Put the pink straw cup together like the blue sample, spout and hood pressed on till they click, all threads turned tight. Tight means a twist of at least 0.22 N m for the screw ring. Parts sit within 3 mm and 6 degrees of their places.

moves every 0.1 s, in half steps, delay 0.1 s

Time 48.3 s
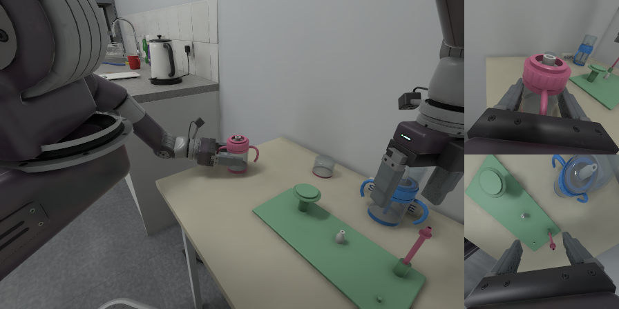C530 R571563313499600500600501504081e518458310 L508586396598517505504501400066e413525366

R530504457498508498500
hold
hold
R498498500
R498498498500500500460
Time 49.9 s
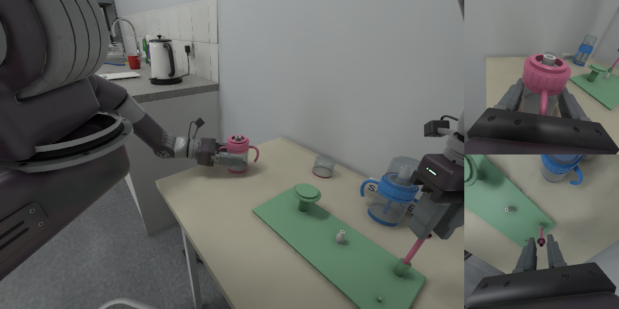C530 R576571307500600500600500499023e524467305 L508586396598517505504501400066e413525367

hold
hold
R496498499500500500497
hold
hold
R498490498
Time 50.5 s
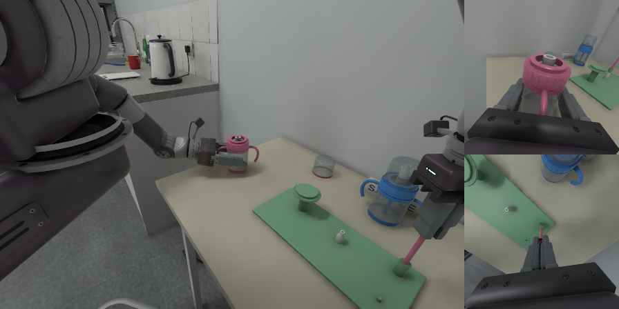C530 R576571307500600500600500499006e524467305 L508586396598517505504501400066e413525367

R498464498
R493438505
R476426523
R459430546
R447442564
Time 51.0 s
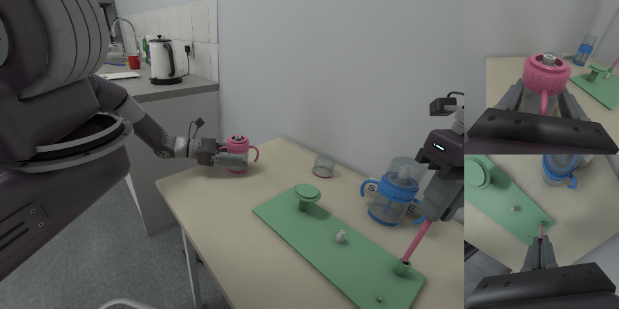C530 R574561309500600500600500499006e519459306 L508586396598517505504501400066e413525367

R439458572
R434466577502500500500
R431472579
R431474579
R431476581
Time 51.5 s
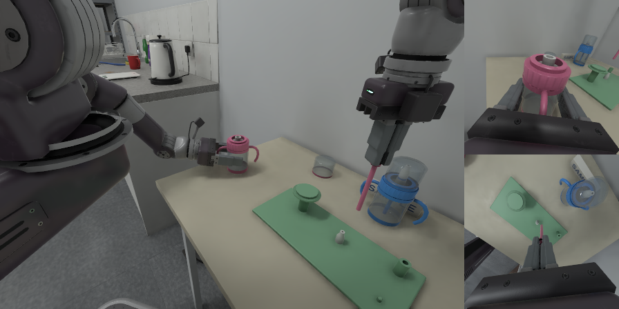C530 R558549328501600500600499499006e507446316 L508586396598517505504501400066e413525367

R431478581
R431478581
R431480581
R431482581
R431482581
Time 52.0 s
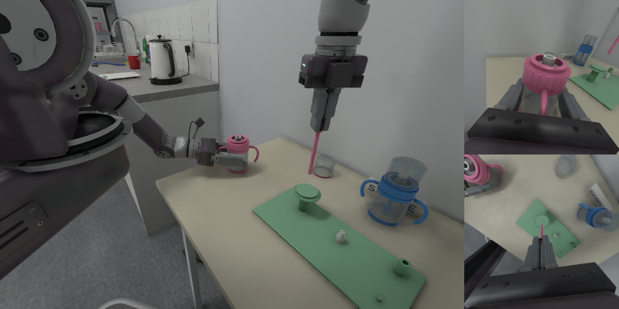C530 R540544350501600500600499499006e494439325 L508586396598517505504501400066e413525366

R431484581502500502500
R430484583
R430486583
R430488583
R430490583
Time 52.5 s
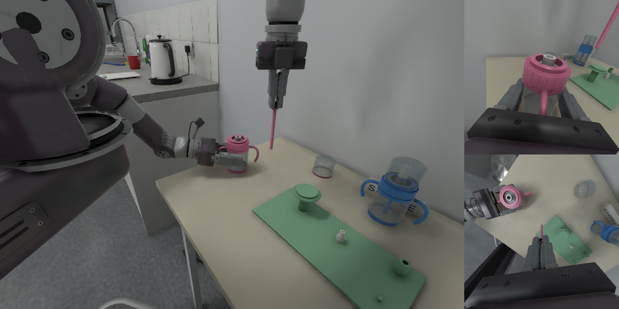C530 R522540372500600500600500499006e484437334 L508586396598517505504501400066e413525366

R429494581
R435500574
R450510559
R467516538
R484510519
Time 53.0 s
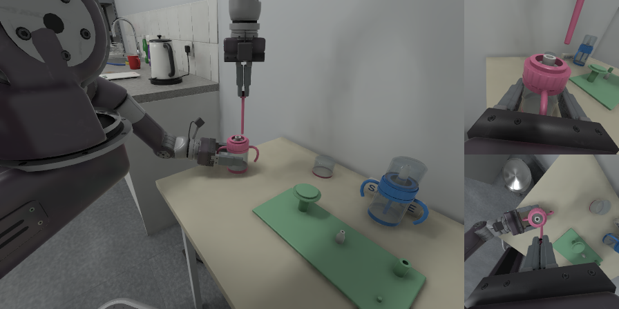C530 R505540392500600499600500499006e477439344 L508586396598517505504501400066e413525366

R493502505
R496498499502500500500
hold
hold
R498502502
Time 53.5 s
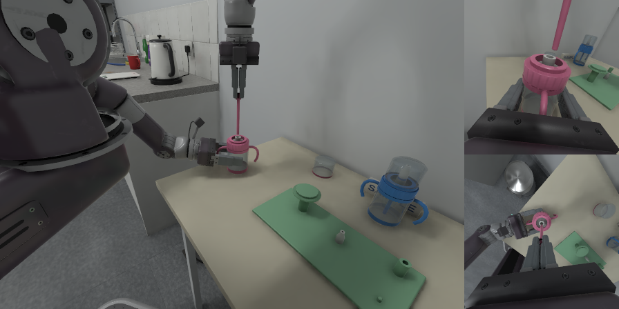C530 R503541394500600500600500499006e477440346 L508586396598517505504501400066e413525366

R497506503
R497506503
R498504502
R498504502
R498506500
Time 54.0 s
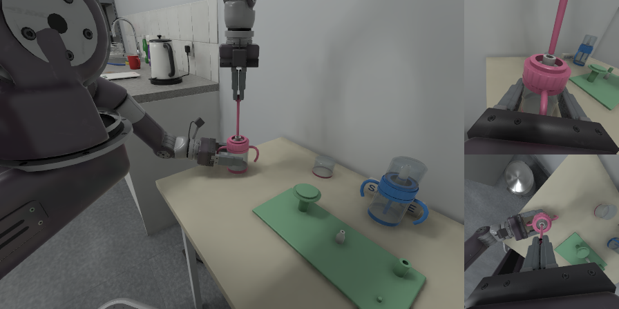C530 R503543395500600500600500499006e477441347 L508586396598517505504501400066e413525366

R498508498
R498508498
R498506500
R498504500
hold
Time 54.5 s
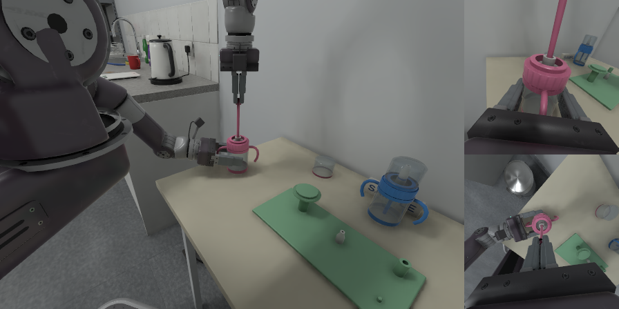C530 R504545395500600500600500499006e478443348 L508586396598517505504501400066e413525366

hold
R497514497
R497530497502500500500
R497542495
R497548495502500498500
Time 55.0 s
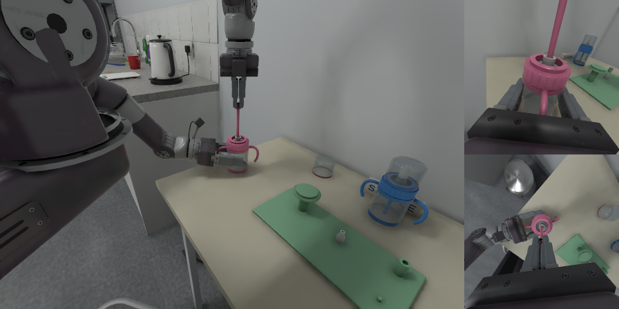C530 R503549395500600501600500499006e479444349 L508586396598517504504501400066e413525366

R497552497502500498500
R498552500
R498552498
R498548498
R498536500
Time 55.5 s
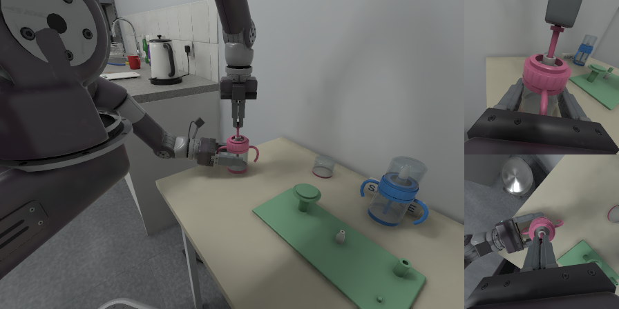C530 R503564394500600502600500499006e482452354 L508586396598517505505501400066e413525366

R496524499
R497512497
hold
hold
R498498500500500500526
